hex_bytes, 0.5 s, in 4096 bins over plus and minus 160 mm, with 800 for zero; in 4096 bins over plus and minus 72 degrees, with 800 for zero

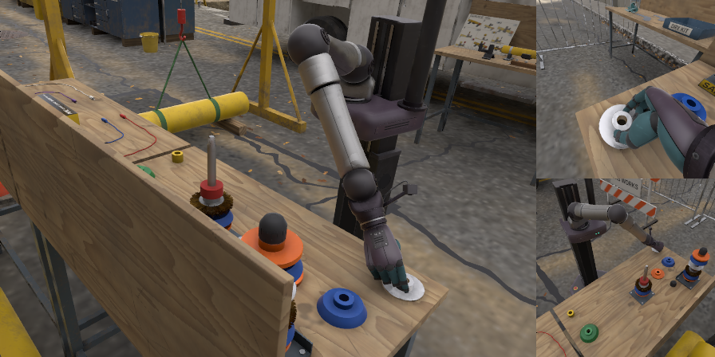R 342 634 709, 49 87 -5, -10 0 -99, 22, tips 16 19 124, 16 69 125, 7 44 70, -10 40 62, -21 39 56. Base. Camera 653, 3 48 88, 100 -6 0

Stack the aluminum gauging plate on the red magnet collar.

7D679D4D07C87FF86EEAE7F978F8217F28738308018017C38028067D97F98047E1800800800
